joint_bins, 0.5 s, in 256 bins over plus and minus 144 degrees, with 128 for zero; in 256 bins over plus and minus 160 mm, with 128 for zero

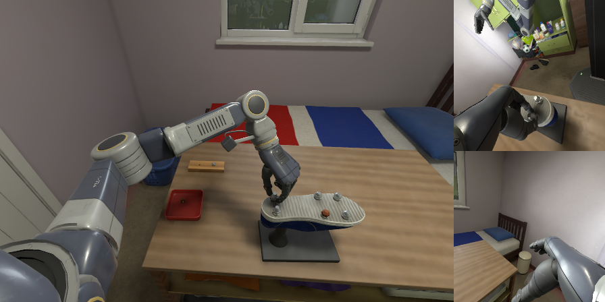R joints 96 53 -11 121 66 -103 29, 302 -502 373, 61 8 -79, 60 -70 39, 96, tips 15 -12 123, 21 106 124, 4 106 125, -13 107 122, -28 104 102. L joints 25 83 -76 68 113 -88 -70, 493 47 194, 0 0 -100, 40 92 0, 6, tips 15 -32 124, 17 -61 126, 6 -44 63, -10 -42 56, -22 -42 51. Torso joints 545. Base. Head 22 39. Camera 113 30 637, 72 29 -63, 37 -93 0

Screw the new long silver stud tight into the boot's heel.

128 128 128 128 128 128 128 255 128 128 128 128 128 128 128 128 128 128 128 128 128 128 128 137 128 125 144 119 145 160 34 128 132 128 127 123 128 128 128 133 128 129 133 128 129 131 127 128 128 128 128 128
